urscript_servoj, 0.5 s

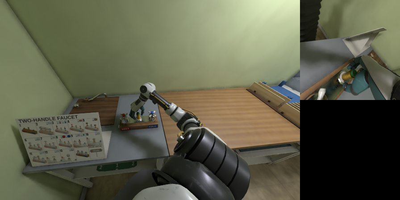R joints 14 45 99 81 -93 -59, 423 -354 113, 0 0 -100, 29 96 0, 43, tips 15 18 124, 24 76 125, 7 76 125, -10 40 65, -22 39 59. Torso joints 440. Base. Head -48 42. Camera 48 -68 689, 50 -55 -67, -74 -67 0
servoj([0.2519, 0.7907, 1.7287, 1.4055, -1.6279, -1.0360])
rq_move(140)
set_thumb([0.015, 0.018, 0.124])
set_index([0.024, 0.076, 0.125])
set_middle([0.007, 0.076, 0.125])
set_ring([-0.010, 0.040, 0.065])
set_little([-0.022, 0.039, 0.059])
set_torso([0.440])
set_base([0.000, 0.000, 0.0000])
set_head([-0.8372, 0.7331])

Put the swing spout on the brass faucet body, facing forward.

servoj([0.3221, 0.9278, 1.7342, 1.5097, -1.5551, -0.8880])
rq_move(148)
set_thumb([0.015, 0.019, 0.124])
set_index([0.024, 0.074, 0.125])
set_middle([0.006, 0.074, 0.125])
set_ring([-0.010, 0.041, 0.066])
set_little([-0.021, 0.040, 0.059])
set_head([-0.8346, 0.7330])
